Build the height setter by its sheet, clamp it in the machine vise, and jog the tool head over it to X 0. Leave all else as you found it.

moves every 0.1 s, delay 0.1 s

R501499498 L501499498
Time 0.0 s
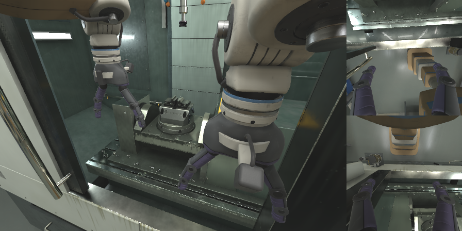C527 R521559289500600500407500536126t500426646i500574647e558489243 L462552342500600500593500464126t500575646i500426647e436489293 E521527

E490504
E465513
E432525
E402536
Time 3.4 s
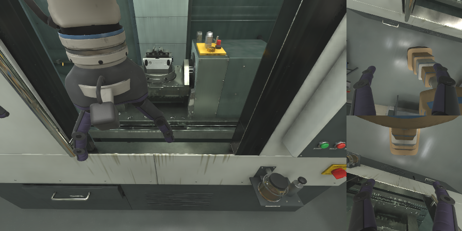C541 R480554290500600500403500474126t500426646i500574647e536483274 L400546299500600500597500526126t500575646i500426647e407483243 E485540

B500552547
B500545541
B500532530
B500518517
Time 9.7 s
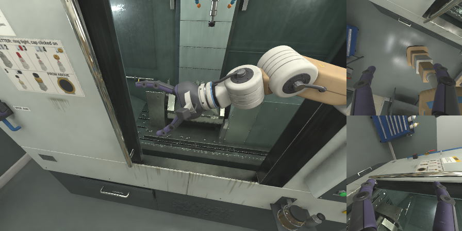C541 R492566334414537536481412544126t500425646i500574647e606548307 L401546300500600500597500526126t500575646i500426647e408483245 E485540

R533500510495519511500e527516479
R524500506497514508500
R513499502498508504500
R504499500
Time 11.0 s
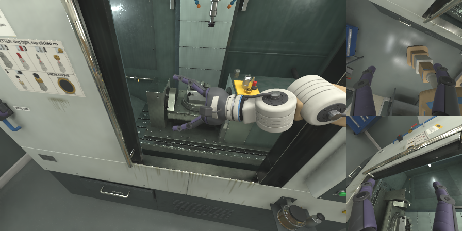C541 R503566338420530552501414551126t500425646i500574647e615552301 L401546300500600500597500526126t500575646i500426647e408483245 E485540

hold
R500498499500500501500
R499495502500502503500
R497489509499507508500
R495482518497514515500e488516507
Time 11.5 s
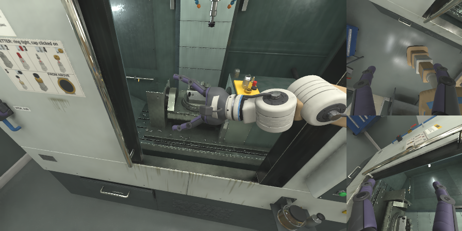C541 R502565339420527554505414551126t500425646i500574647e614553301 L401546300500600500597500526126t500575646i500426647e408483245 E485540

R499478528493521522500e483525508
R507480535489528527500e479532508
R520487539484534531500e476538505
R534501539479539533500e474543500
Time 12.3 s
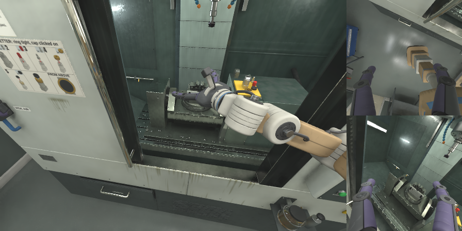C541 R523569365476526594593477530126t500425646i500574647e597583300 L401546300500600500597500526126t500575646i500426647e408483245 E485540

R533544491477527514500e485519493
R521529491485518508500e490511495 L500499498
R510515494492509504500
hold
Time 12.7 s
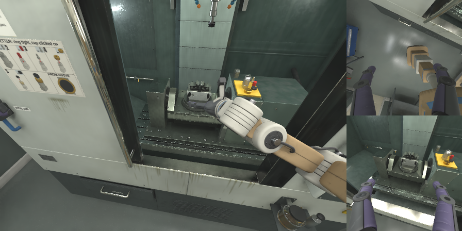C541 R536586362499550587600500501126t500425646i500574647e594589297 L401546300500600500597500526126t500575646i500426647e408483245 E485540

hold
hold
hold
Re494505499
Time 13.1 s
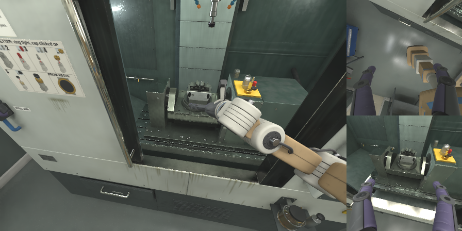C541 R536586362500550586600500500126t500425646i500574647e593589297 L401546300500600500597500526126t500575646i500426647e408483245 E485540

Re488513494
Re483518491
Re481518490
Re479517490
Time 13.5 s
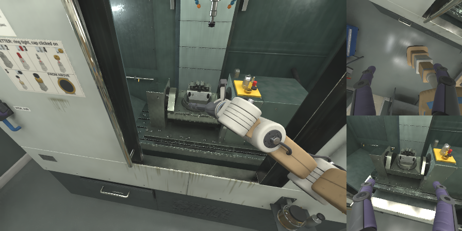C541 R536586362500550586600500500126t500425646i500574647e588595293 L401546300500600500597500526126t500575646i500426647e409483245 E485540

Re481513492
hold
hold
hold
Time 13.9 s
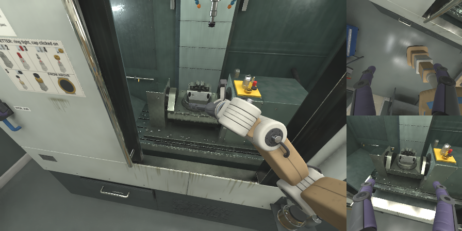C541 R536586362500550586600500500126t500425646i500574647e583599291 L401546300500600500597500526126t500575646i500426647e409483245 E485540

Rt500512500i500488500 L511509496t500488500i500512500e492500496
L522518494e486500491
Rt500511500i500489500 L532527492t500489500i500511500e483504493
Rt500507499i500490499 L539533491t500493499i500510499e482509500
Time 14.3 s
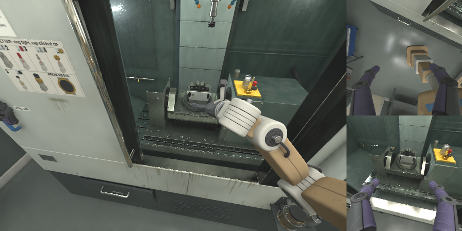C541 R536586362500550586600500500107t500438646i500561647e584599291 L410555298499600500597501526107t500562646i500439647e404484242 E485540

Rt500506500i500489500 L543536491t500494500i500511500
Rt500506500i500489500 L544537492t500494500i500511500
Rt500506500i500488500 L543536492t500494500i500512500
Rt500507500i500489500 L544537491t500493500i500512500
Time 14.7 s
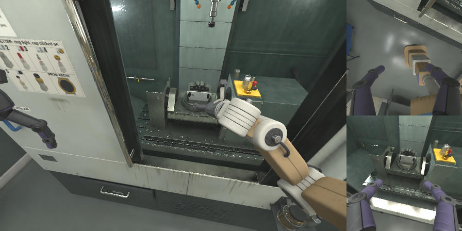C541 R536586362500550586600500500088t500445646i500550647e584599291 L426569296499600500597501526088t500555646i500450647e399489247 E485540

Rt500507500i500489500 L542536491t500493500i500512500
Rt500508500i500489500 L542537490t500492500i500510500
Rt500508500i500495500 L542536491t500492500i500505500
Rt500508500i500495500 L542536491t500492500i500504500
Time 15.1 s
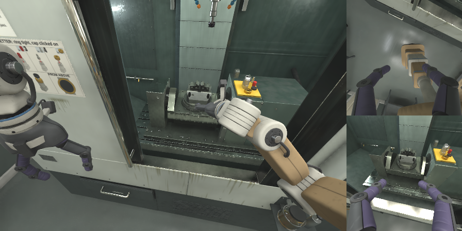C541 R536586362500550586600500500067t500454646i500538647e584599291 L443584293499600500597501526067t500546646i500462647e404495258 E485540

Rt500508500i500497500 L543537491t500492500i500502500
Rt500504500 L541536491t500501500i500503500
Rt500505500 L533528493t500493499i500514497
Rt500502499i500496499 L523520494t500496500i500500499
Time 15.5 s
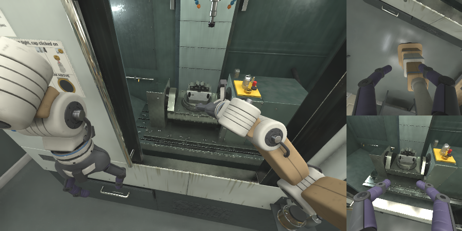C541 R535586362500550586600500500056t500462646i500535647e583599291 L460600289500600499597501526052t500539646i500470646e415503269 E485540

Rt500510499i500484497 L511509496t500489499i500511498
Rt500504499i500494499 Lt500499500i500493501
Rt500501501i500504501 L499499498
Rt500497501
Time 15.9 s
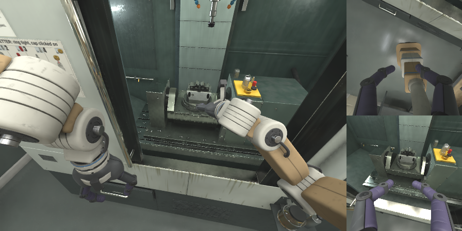C541 R535586362500550586600500500047t500466646i500530646e584599291 L462601289500600500597500526052t500535646i500466646e417505271 E485540

Ri500507501
hold
L499498498
L498498497
hold
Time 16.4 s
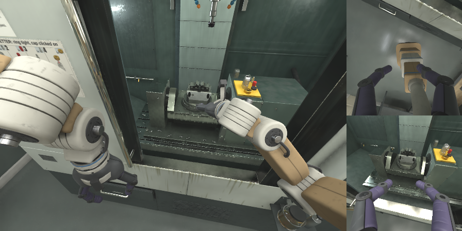C541 R535586362500550586600500500053t500465646i500534647e583599291 L462601289500600500597500526055t500536646i500464646e417505270 E485540

hold
R500499499
hold
B502499500
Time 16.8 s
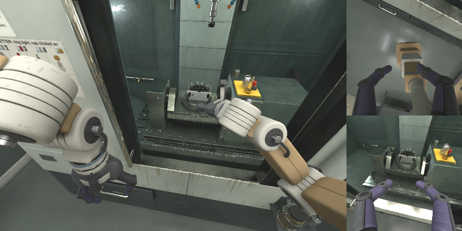C541 R536586362500550586600500500053t500465646i500534647e584599291 L462601289500600500597500526055t500536646i500464646e417504270 E485540

R499498498 B506497500
B513494500
B520490500
B527487500
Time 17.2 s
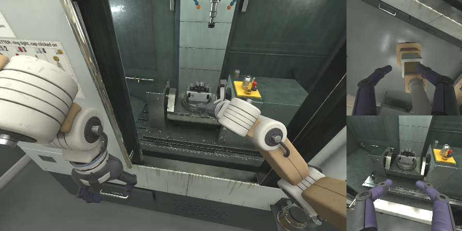C540 R536586363500550587600500500053t500465646i500534647e584599293 L462601290500600500597500526055t500536646i500464646e417505272 E485540

L501499501 B532485499
B537482499
B540480499
B542479500
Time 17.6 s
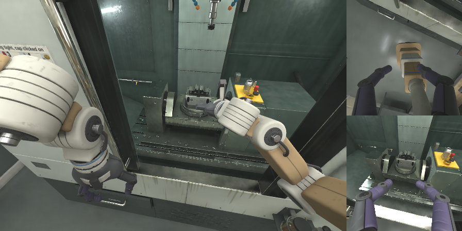C540 R536586363500550586600500500053t500465646i500534647e584599292 L462601289500600500597500526055t500536646i500464646e417505271 E485540

B542480500
B542480499
B540481499
B536483500
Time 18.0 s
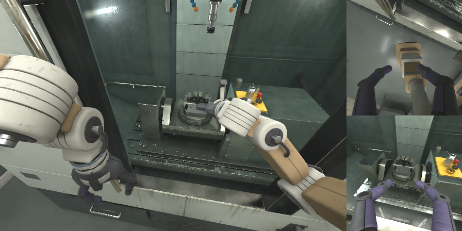C541 R536586362500550586600500500053t500465646i500534647e584599293 L462601289500600500597500526055t500536646i500464646e417504272 E485540

L499498496501500500500 B533484500
B526487499
B519491499
B512495500
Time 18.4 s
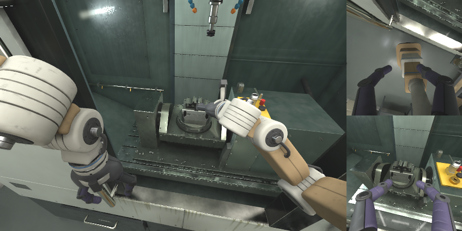C541 R536586361500550586600500500053t500465646i500534647e583599290 L462601288500600500597500526055t500536646i500464646e416504269 E485540

hold
hold
hold
hold
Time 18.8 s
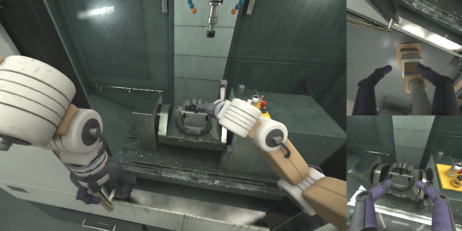C541 R535586362500550587600500500053t500465646i500534647e584599291 L462601288500600501597500526055t500536646i500464646e417504270 E485540

hold
hold
hold
hold
